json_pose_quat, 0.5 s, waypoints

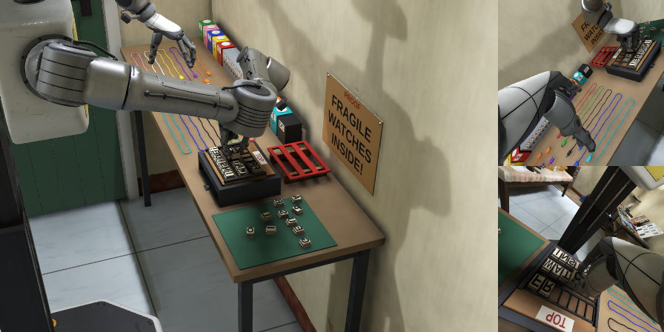R 513 24 103, -3 0 -100, -100 1 3, 8, tips 16 33 134, 17 67 135, 7 48 68, -11 46 60. L 425 360 238, 0 0 -100, -91 42 0, 104, tips 9 10 133, 25 -112 135, 6 -113 135, -11 -113 131. Base. Camera 37 -1388 1048, 29 78 -56, 94 -34 0
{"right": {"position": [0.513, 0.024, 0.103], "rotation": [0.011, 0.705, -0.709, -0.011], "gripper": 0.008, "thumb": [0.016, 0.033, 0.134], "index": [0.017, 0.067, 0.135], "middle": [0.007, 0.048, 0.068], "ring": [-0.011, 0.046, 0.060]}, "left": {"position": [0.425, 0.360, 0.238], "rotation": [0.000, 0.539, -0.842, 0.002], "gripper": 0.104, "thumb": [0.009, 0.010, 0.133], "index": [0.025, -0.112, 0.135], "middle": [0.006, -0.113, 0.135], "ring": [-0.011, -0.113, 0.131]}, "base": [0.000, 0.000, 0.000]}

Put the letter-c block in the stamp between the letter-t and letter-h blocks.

{"right": {"position": [0.512, 0.027, 0.082], "rotation": [0.011, 0.699, -0.715, -0.012], "gripper": 0.000, "thumb": [0.017, 0.040, 0.132], "index": [0.018, 0.060, 0.133]}, "left": {"rotation": [0.000, 0.539, -0.842, 0.001]}}
